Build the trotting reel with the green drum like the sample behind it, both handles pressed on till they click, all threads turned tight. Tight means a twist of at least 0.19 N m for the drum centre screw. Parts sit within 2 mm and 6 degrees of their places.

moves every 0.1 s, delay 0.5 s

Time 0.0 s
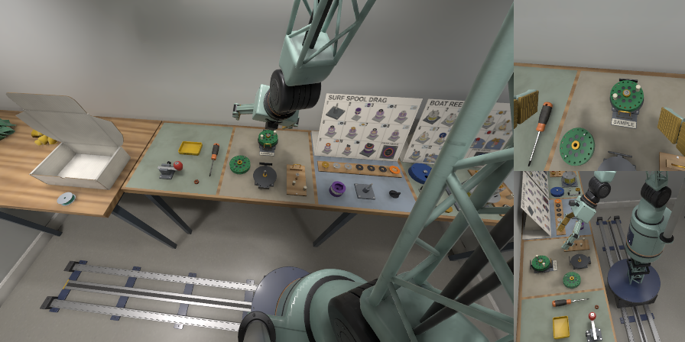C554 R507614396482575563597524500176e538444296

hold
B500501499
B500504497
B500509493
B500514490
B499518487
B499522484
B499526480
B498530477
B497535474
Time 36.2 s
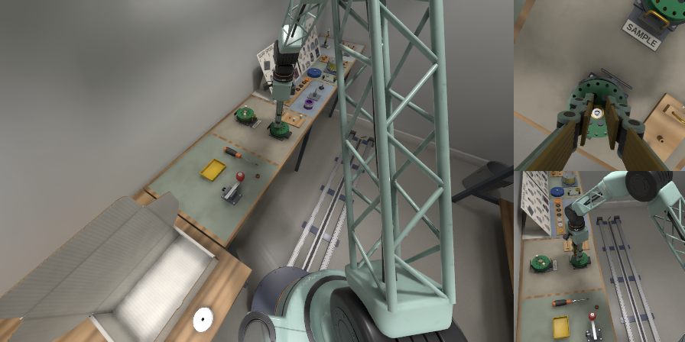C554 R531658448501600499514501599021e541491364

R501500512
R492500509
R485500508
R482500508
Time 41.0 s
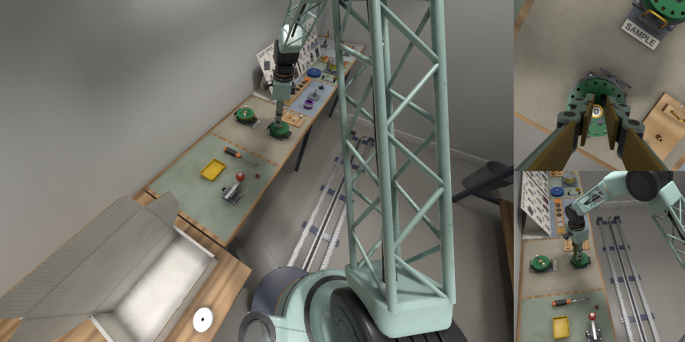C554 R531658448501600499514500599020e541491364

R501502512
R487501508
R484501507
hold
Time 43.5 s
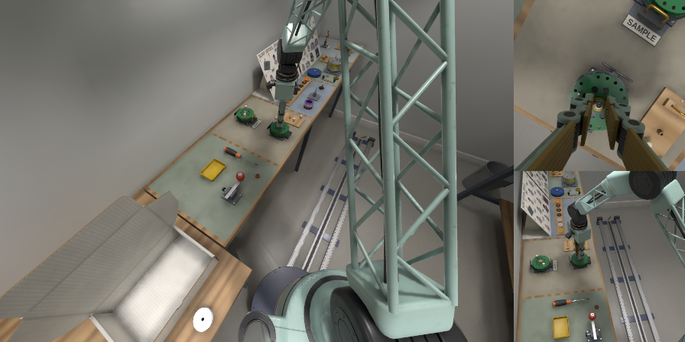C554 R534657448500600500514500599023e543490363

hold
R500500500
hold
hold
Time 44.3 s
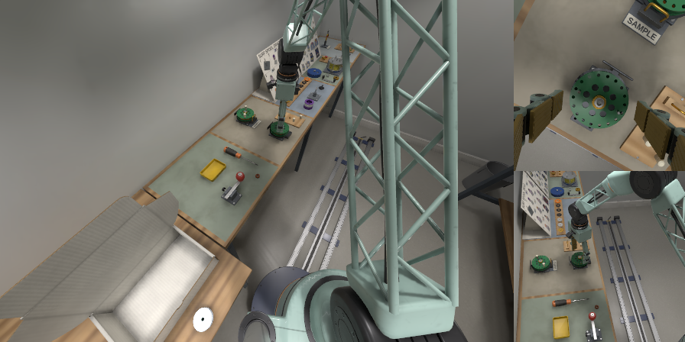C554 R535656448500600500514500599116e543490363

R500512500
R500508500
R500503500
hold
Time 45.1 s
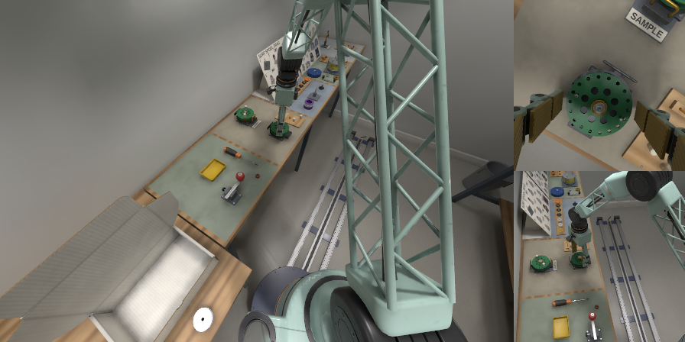C554 R535663448500600500514500599116e543493366

hold
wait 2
R500500501500502500500
R500500501500506500500
R500500501500507500500
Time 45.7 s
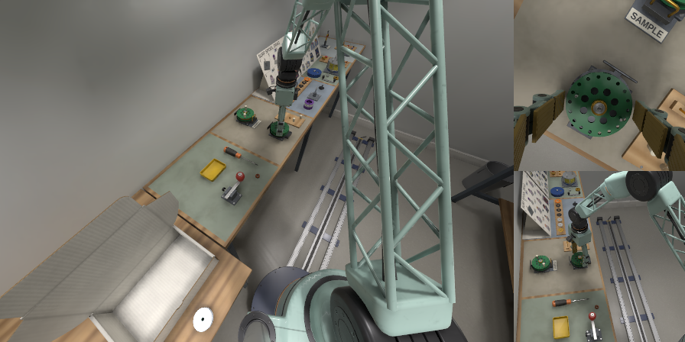C554 R535663448500600500514500599104e543493366

hold
hold
R500500500500500500500
hold
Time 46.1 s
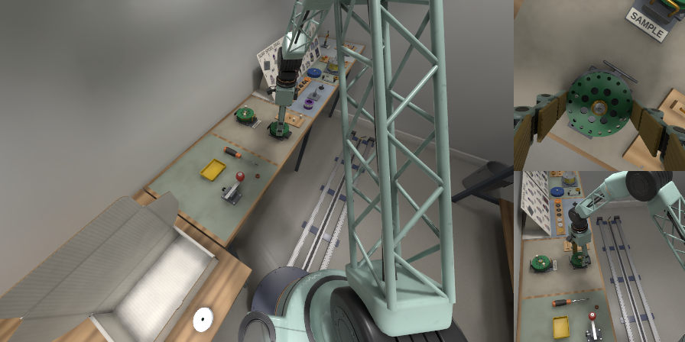C554 R535663448500600500514500599102e543493366

hold
hold
R500500500500500500513
hold
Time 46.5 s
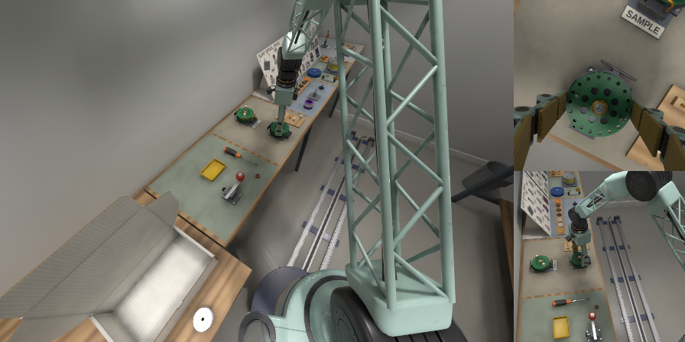C554 R535663447500600500519500598102e543494366

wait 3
R500495500500501500500
R499488500500502500460
R494482496500502500460
R486479491500502500460
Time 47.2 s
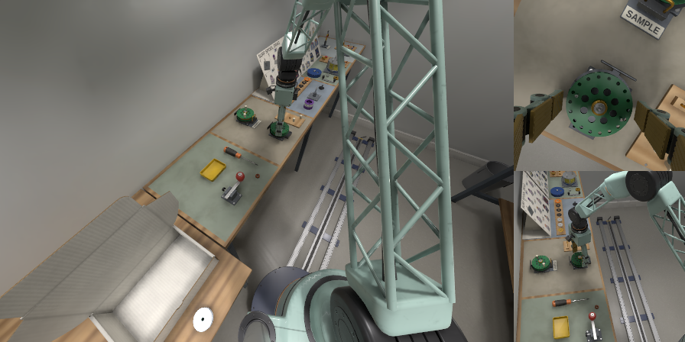C554 R535663447500600500519500598116e543493366

R474485484500503499460
R463493478499505498460
R455500474498506497468
R454502472498507497500
R453503471498507498500
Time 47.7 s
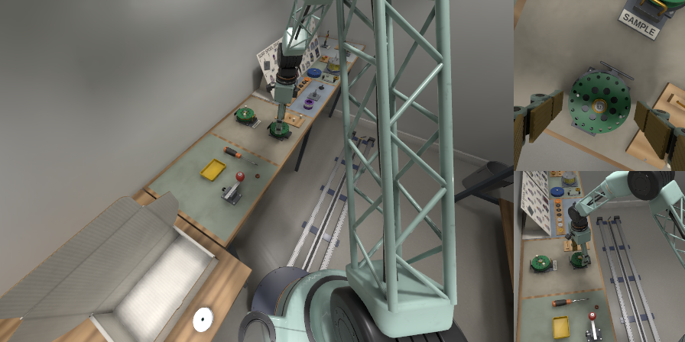C554 R533659447500600500521500598112e543491364

R453503472498507498500
R453503472498508498500
R452503472498508499500
R453503472498507499500
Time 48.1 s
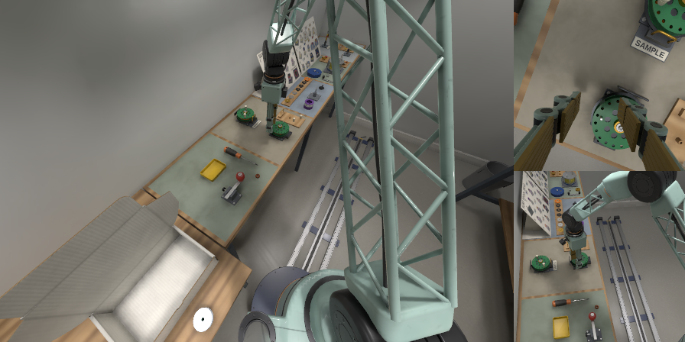C554 R519655438503600500528499596055e533485358

R454504472498507499500
R458506475498507499500
R464508478498506499500
R474509484498505500500
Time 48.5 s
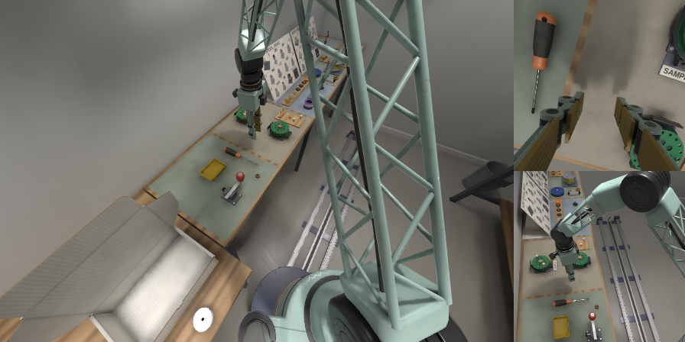C554 R498656425507600498539499592052e518484352

R484509490499503501500
R493506496499501501500
hold
hold
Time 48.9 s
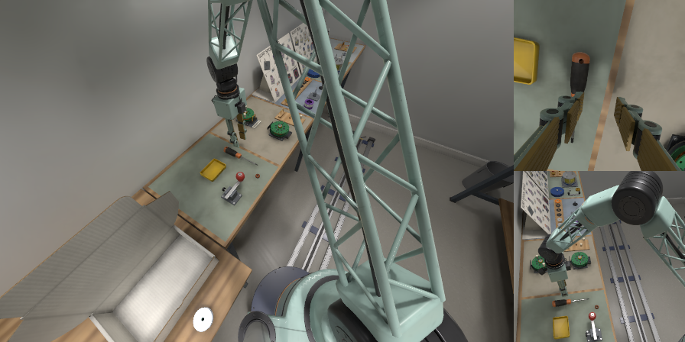C554 R478658414510599496549499587052e504485347

R501506500500499501500
R501514499500497501500
R502521499500497501500
R501522499500497500500
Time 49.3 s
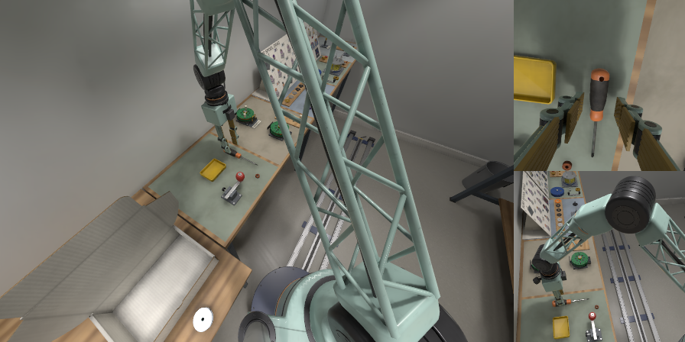C554 R470661408511599494554499584052e497487346

R501518499
R500512500
R500504500
hold
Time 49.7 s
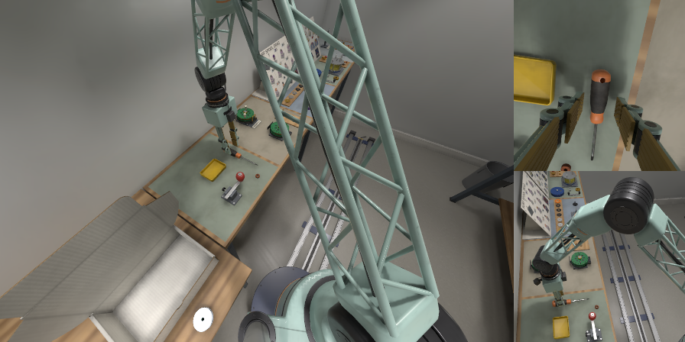C554 R470664408510599494552500586052e497489348

hold
R500500500500500501460
R500500500500500500460
R500500500500500500460
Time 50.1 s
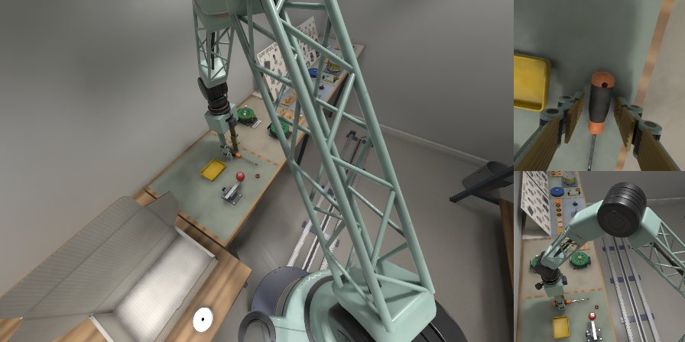C554 R470672408511599494550500587052e495493351

R500500500500500500460
hold
hold
hold
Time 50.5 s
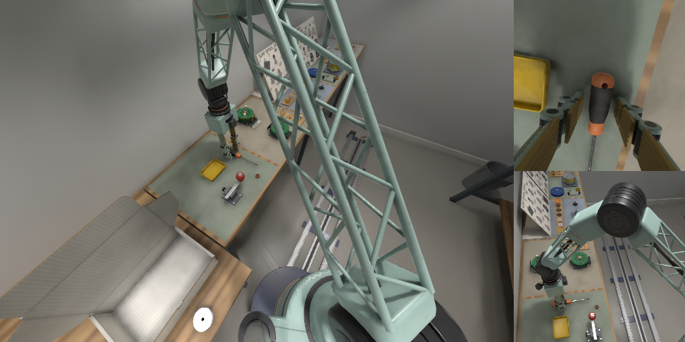C554 R470672408510599494550500587052e495493351

hold
R500495500
R500487500500500501500
R500475499501499503500
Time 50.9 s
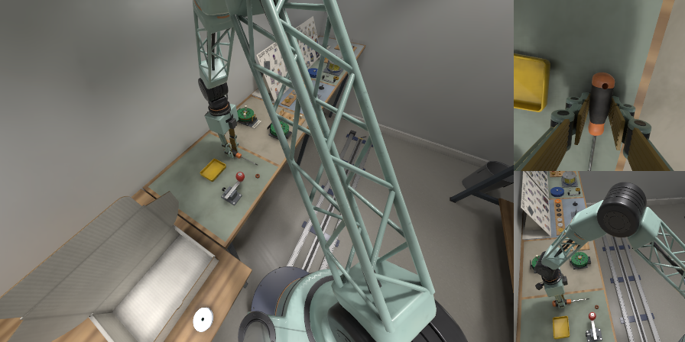C554 R470672408510599494550500587032e495493351

R501465498502499506500
R503455497503498510500
R506450498504497515500
R510452502504497517500
R514457508504497517500
R516465512503497516500
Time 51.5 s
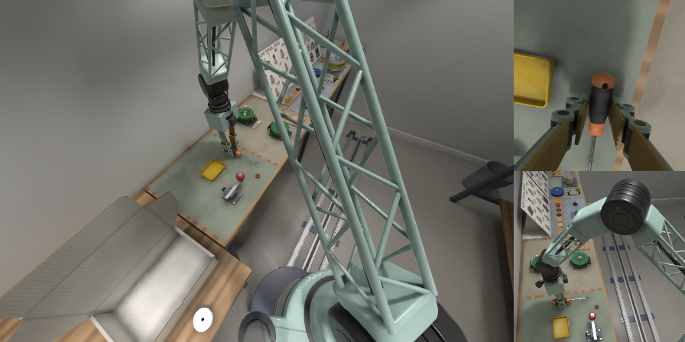C554 R470667408508600495549500587032e498489348

R519472514503497515500
R521478516504497515500
R522481516505497515500
R523483516505497516500
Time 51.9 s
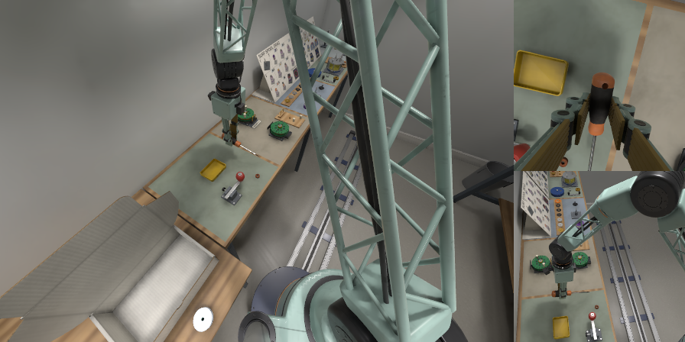C554 R473646407489599503545502589032e513472336

R526485517505496516500
R530485518506496517500
R532486519506496518500
R533487519506497519500
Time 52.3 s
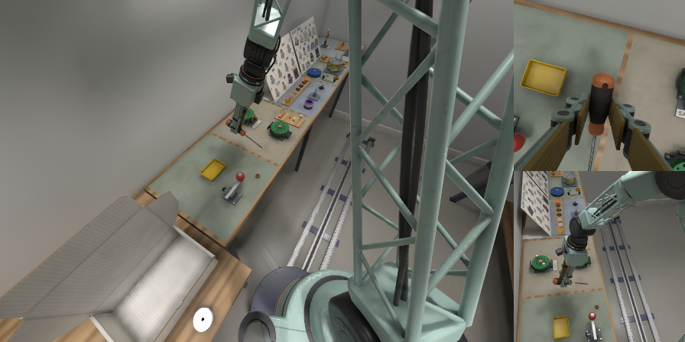C554 R481633413467594508540507591032e530464332

R533489519506497518500
R534490518506496518500
R534492518506496518500
R535494519506496519500
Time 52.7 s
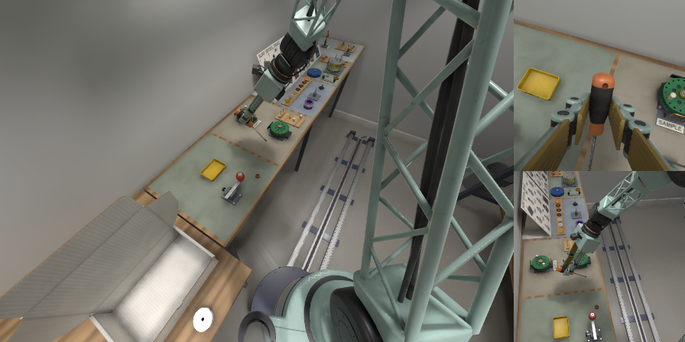C554 R492626420445583513533507594032e546464336

R536496518506496519500
R537497518506496519500
R537499518506497519500
R536501518505497518500
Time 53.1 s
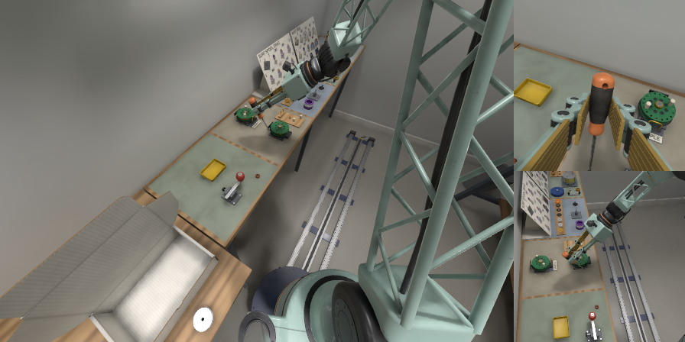C554 R506620428425564516526506596032e564471345

R531503517505497516500
R524506515504498512500
R514510512502500507500
R507512508
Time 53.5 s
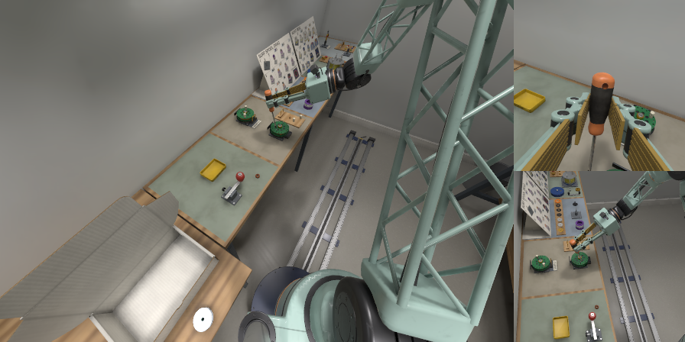C554 R522618437410541516519503598032e583486358

R501511503
R500507501
R500503500500500500500
hold
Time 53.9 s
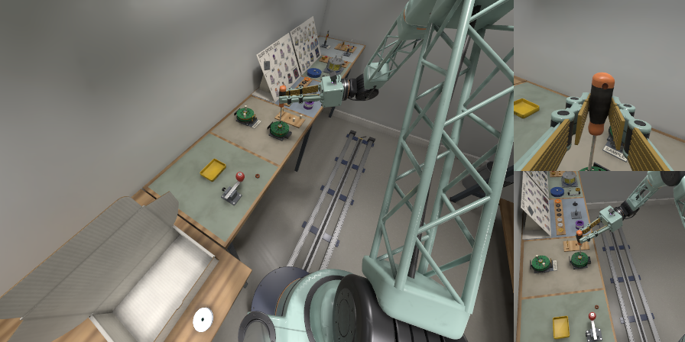C554 R536618444403520513513500599032e598505369

hold
hold
hold
R499502499
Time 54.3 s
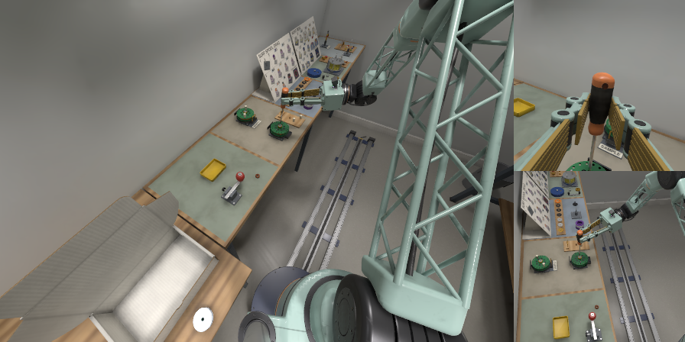C554 R538622447402517514514499599032e600510372

R499503499
R499504500
R500504500
R500505500
R500505499
